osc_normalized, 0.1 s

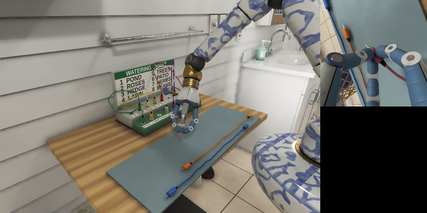R 411 231 79, -33 49 -81, 58 -57 -58, 8, tips 0 -9 145, 12 5 147, -13 6 147. Base. Camera -53 631 446, 76 -50 -42, -56 -83 -1

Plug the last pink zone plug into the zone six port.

[0.087, -0.016, 0.006, 0.043, -0.081, -0.088, 1.00, 0.000, 0.000, 0.000, 0.000, 0.000, 0.000, 0.000, 0.000, 0.000, 0.000, 0.000, 0.000]
